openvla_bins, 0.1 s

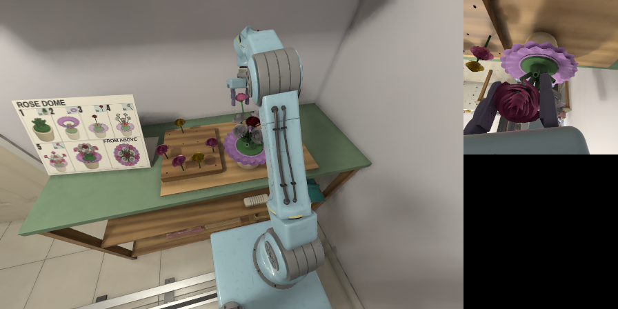R 58 -216 658, 1 88 48, 90 -21 38, 50. Camera 1369, 0 -64 -77

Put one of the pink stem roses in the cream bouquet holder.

128 131 128 128 128 128 148
